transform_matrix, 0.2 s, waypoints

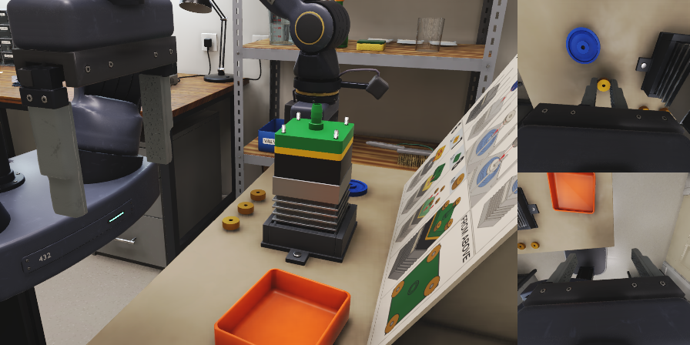R 452 -193 176, 0 0 -100, 10 -99 0, 96. L 464 203 33, 0 0 -100, 10 -99 0, 21. Camera 691 -430 301, -42 83 -37, 89 46 0
right matrix: 0.995 0.105 0.001 0.452 0.105 -0.995 0.000 -0.193 0.001 0.000 -1.000 0.176; gripper: 0.096
left matrix: 0.995 0.102 -0.002 0.464 0.102 -0.995 0.002 0.203 -0.002 -0.003 -1.000 0.033; gripper: 0.021

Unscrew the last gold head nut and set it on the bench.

left matrix: 0.995 0.103 -0.002 0.464 0.103 -0.995 0.001 0.202 -0.002 -0.001 -1.000 0.018; gripper: 0.000
